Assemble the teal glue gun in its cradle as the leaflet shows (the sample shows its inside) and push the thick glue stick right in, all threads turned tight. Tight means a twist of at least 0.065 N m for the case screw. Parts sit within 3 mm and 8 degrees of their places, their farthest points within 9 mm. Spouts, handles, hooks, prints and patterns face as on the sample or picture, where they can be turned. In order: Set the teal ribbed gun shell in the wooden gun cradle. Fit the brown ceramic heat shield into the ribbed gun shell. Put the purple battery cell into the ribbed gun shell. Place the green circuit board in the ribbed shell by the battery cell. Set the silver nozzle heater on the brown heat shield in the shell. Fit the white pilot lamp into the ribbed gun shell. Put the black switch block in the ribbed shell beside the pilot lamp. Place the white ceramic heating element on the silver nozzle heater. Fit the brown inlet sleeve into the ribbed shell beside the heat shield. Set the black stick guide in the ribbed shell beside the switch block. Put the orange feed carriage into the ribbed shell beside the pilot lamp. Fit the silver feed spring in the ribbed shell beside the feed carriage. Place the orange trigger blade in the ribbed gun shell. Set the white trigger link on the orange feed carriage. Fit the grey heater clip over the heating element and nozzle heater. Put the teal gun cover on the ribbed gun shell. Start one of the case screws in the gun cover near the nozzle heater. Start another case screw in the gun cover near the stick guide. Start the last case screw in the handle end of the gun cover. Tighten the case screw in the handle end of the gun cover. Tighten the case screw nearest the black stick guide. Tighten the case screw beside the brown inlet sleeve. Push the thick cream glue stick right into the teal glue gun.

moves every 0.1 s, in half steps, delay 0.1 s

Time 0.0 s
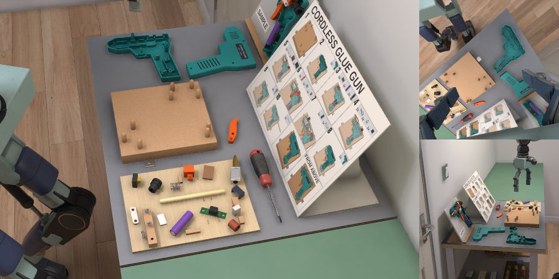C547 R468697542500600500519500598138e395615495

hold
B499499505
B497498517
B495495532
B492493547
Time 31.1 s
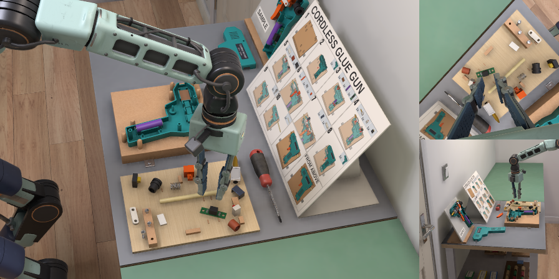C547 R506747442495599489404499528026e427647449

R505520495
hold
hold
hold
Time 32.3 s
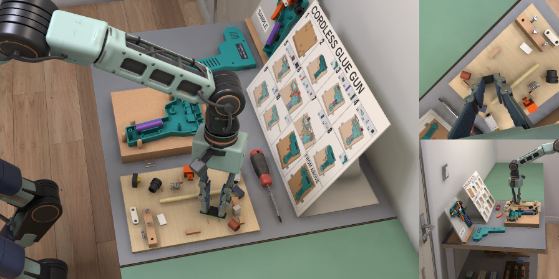C547 R507756441496599488404499527017e429650448

hold
hold
R500500500500500500494
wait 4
R500488500
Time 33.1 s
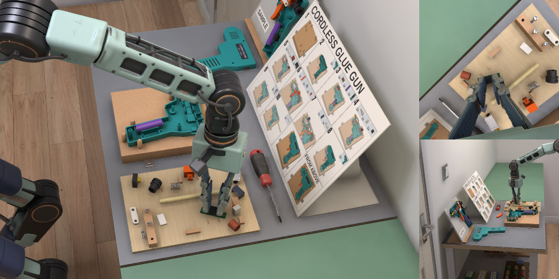C547 R507756441496599488404499527016e429650448

R500472500
R500460500
R497454503e486486497
R488446516502494500500e475474500
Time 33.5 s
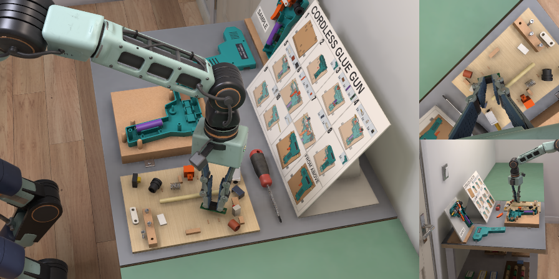C547 R507749441496599488404500527016e427647449

R476444533504486501500
R456454562504476499500
R439470584506468499500
R430484596506464499500
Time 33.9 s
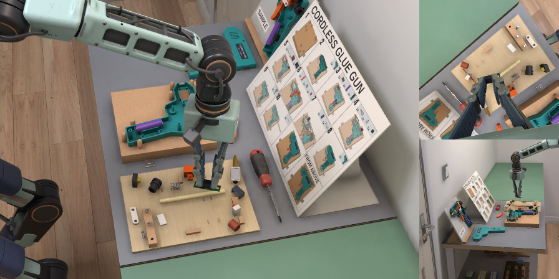C547 R500739451499600490401500513016e417636452

R427492598508462502500
R427500600507460504500
R430508596508462502500e464472514
R435514591508464502500
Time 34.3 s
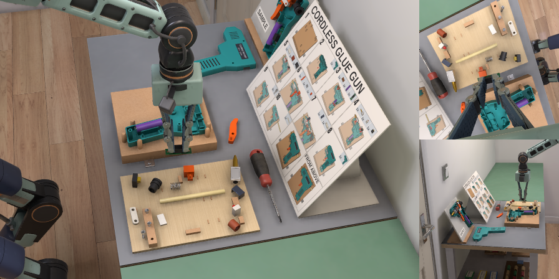C547 R484738472501600495401500484016e406627457

R442516579507468504500
R457518560505478503500
R473518537504488501500
R488512516504494501500
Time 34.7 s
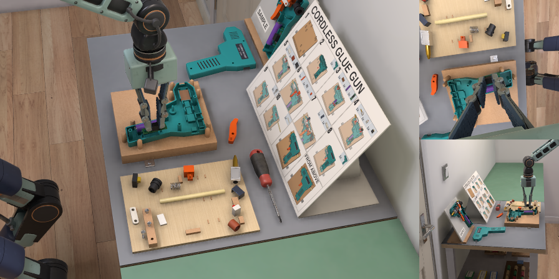C547 R473741488500600498407500464016e403625460

hold
hold
hold
R502510500
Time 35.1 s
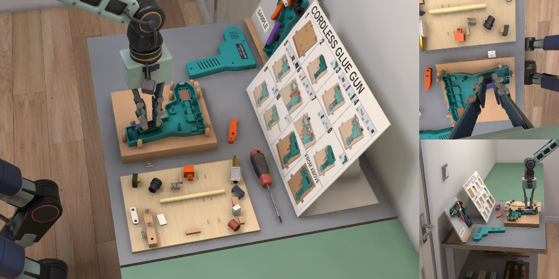C547 R472742489500600500407500463016e404625459

R502518500
R502520500
R500516500
R500516500
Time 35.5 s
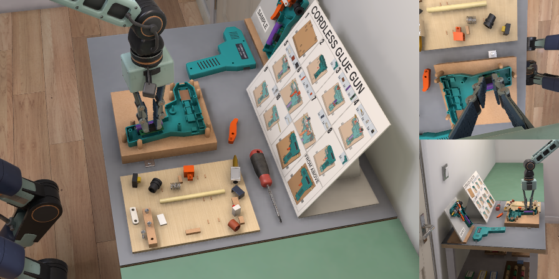C547 R472746489500600500407500463016e406626459

R500514500
hold
hold
hold
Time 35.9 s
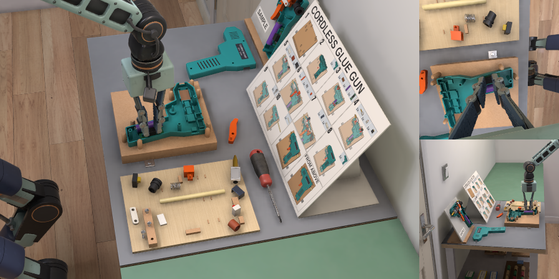C547 R472748489500600500407500463016e407627459

R500500500500500500510
R500500500500500500504
hold
hold
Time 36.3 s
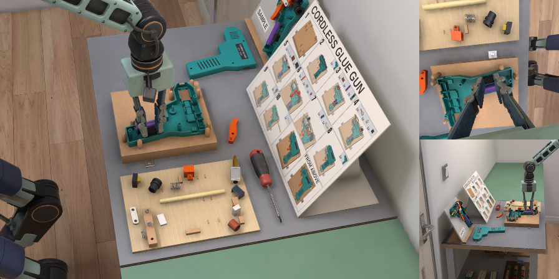C547 R472748489500600500407500463021e407627459

hold
hold
R500496500
R500486500
R500476500
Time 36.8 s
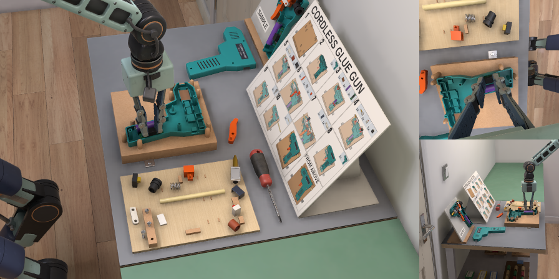C547 R472747489500600500407500463020e406627459

R500470500
R514474493500504500500
R540482479500510500500
R566488466500516500510
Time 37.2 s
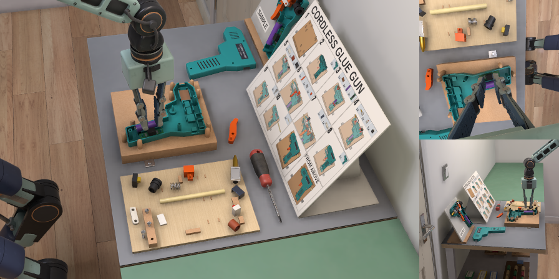C547 R474741488500600500406500465020e406626459

R584490458500520500500
R594490453500522500500
R601496448500524500500
R601504448500526500500
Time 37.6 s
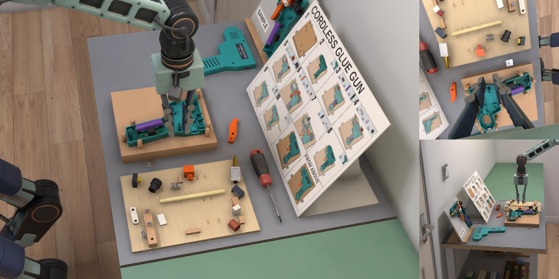C547 R493739478499600500402499480020e418636455

R598510450500526498500
R589522455499522498500
R575536462499518498500
R553542476499512498500
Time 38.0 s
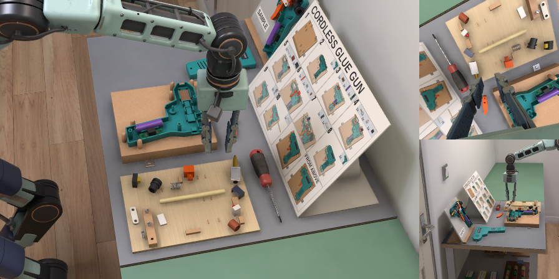C547 R513743467499600500400499498030e432650454

R530538485499506498500
R514526495e510520492
hold
hold
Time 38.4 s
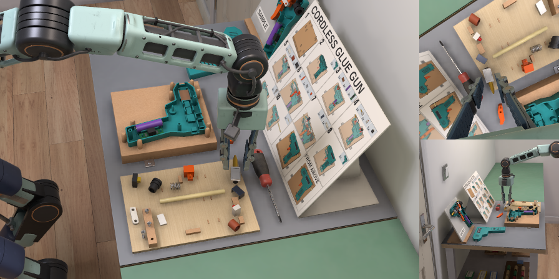C547 R519750465499600500400499502030e436656454

hold
hold
R500514500
R500528500500502500500
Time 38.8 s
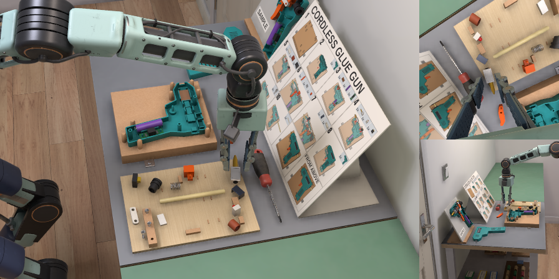C547 R519750465500600500400500502030e436656454

R500530500
R500524500
R500512500
R500504500500500498486
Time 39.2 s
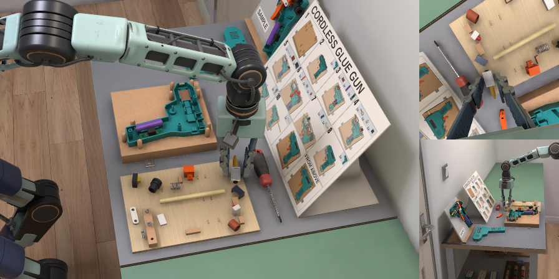C547 R519756465499600500400499503030e437658453

hold
hold
hold
hold
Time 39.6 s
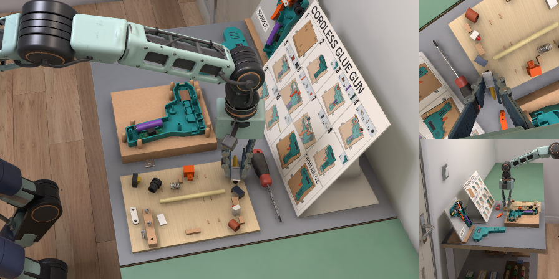C547 R519756465500600500400500503020e436657453

R500500500500500500493
R500500500500500500504
hold
hold
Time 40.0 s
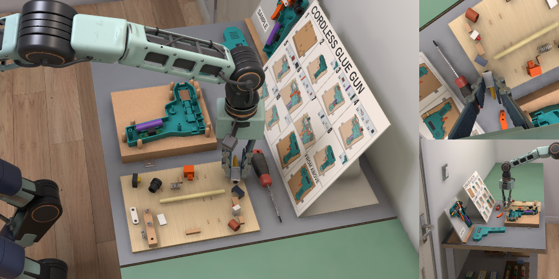C547 R519756465500600500400500503020e436657453

hold
hold
R500486500
R500472500
R500460500
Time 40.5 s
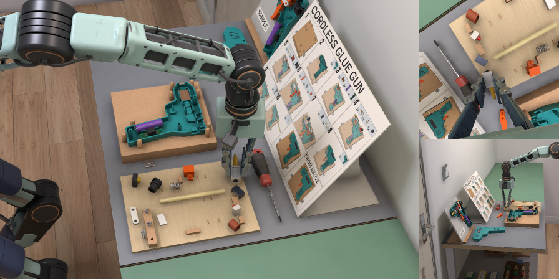C547 R519753465500600500400500503020e436656453

R499454504
R494448515500498502500
R484448533500496502500
R469458560500492500500
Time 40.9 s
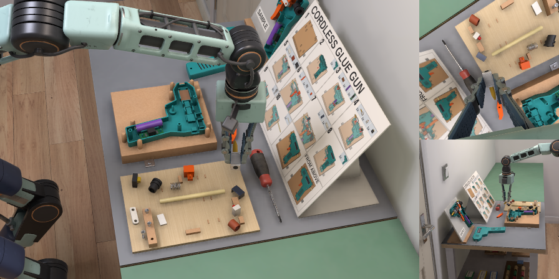C547 R517742468500600500400500501020e433651456

R458470582500490500500
R452480596500490500500
R450488599501488502500
R450494597501488502500e483474527
